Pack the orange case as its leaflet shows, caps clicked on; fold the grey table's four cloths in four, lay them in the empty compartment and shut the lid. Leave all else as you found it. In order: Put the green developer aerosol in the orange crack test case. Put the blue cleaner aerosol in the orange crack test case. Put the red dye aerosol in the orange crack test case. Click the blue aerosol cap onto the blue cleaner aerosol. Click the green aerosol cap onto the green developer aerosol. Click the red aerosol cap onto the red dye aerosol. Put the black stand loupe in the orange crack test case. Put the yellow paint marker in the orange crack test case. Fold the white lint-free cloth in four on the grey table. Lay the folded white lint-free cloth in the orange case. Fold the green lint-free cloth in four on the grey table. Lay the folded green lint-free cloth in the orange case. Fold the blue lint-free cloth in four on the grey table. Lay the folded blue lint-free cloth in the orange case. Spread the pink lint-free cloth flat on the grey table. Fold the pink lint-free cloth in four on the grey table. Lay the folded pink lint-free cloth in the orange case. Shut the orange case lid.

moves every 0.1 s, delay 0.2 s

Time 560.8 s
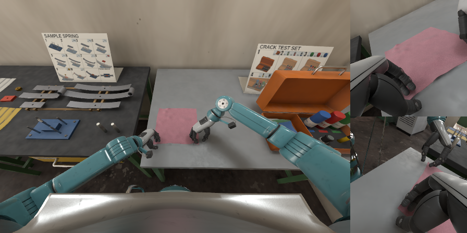C554 R531638313509595470401506491020t515529624i521564625m504565626e594583279 L476638308534594497490500401020t515471624i521436626m504436625e397597242 E500554

Rm500501500 Lm501499501
R501501500t500495500i500506500m500507500 L500502499t500505500i500494500m501493501
R501498500t500489500i500512500m500514500 L500501499t500511500i500489500m501486500
R500494500t500488500i500512500m500517500 L500499499t500511500i500488500m500483500
R498490500500502499500 L500498500m500484500
R498490500501506499500m500502500 L500497500i500497500m500492500
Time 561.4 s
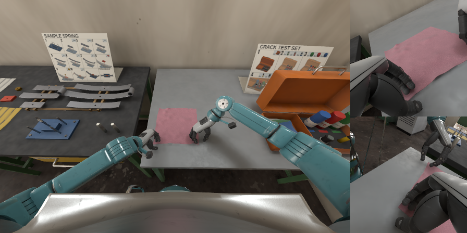C554 R531638312509595470401507491030t515525624i521569626m504570625e595583278 L476638308534594496490500401029t515475624i521431626m505431625e397597242 E500554

R499494499502512499500m500497500 L500496500m499502500
R499498499503516498500m500496500 L500495500t500501500m499506500
R499498499503518498500 L500495500
R498498499503518498500 L500496500
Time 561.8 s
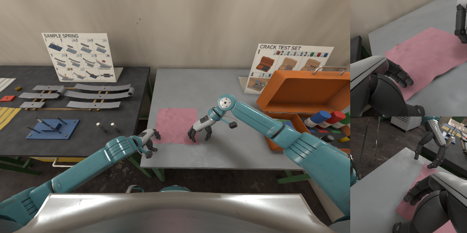C554 R530634312508595470400508500046t515517624i521577626m504580625e597582277 L476637307534594496490500401047t515483624i521423626m505418625e397597242 E500554

R499498499503518498500m500499500 L500496500
R499499498503518497500 L500496501500499502500
R499499498503517497500 L500497501500499504500
R498499499503517498500 L501497501500499505500
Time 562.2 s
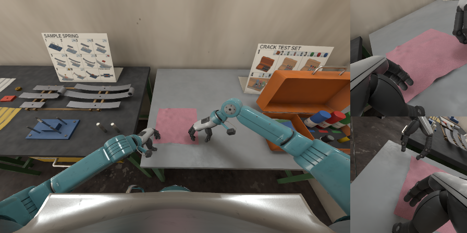C554 R530633312504596473404511526046t515516624i521577626m504577625e603582272 L475635307534594496490500401045t515483624i521423626m504423625e396597243 E500554

R498499499503518498500 L501498501499499505500e505502508
R498499498503518497500 L501498500499498505500
R498499498503518497500 L500498500500498505500
R498498498503517498500 L501497501500499505500
